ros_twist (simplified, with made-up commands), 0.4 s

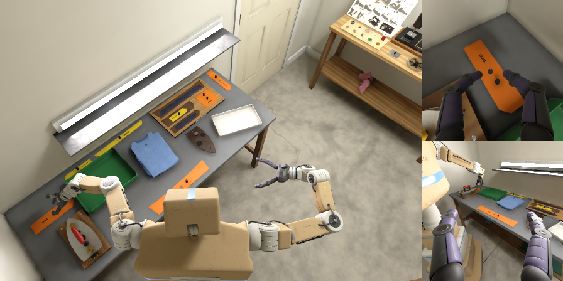R 368 -282 332, 10 98 -17, 99 -10 -4, 126, tips 0 -74 146, 0 74 147. L 259 803 87, -18 68 -71, 97 26 0, 38, tips 0 27 146, 0 -27 146. Base. Camera -265 -69 1684, 52 1 -86, 2 -100 0

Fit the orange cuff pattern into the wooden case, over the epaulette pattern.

right_twist: {linear: {x: 0.000, y: 0.001, z: 0.000}, angular: {x: 0.00, y: 0.00, z: 0.00}}
right_gripper: {position: 0.126}
right_thumb: {thumb_x: 0.000, thumb_y: 0.000, thumb_z: 0.000}
right_index: {index_x: 0.000, index_y: 0.000, index_z: 0.000}
left_twist: {linear: {x: 0.031, y: 0.002, z: -0.118}, angular: {x: 0.00, y: 0.00, z: 0.00}}
left_gripper: {position: 0.028}
left_thumb: {thumb_x: 0.000, thumb_y: -0.016, thumb_z: 0.000}
left_index: {index_x: 0.000, index_y: 0.012, index_z: 0.000}
cmd_vel: {linear: {x: 0.001, y: -0.001}, angular: {z: -0.001}}
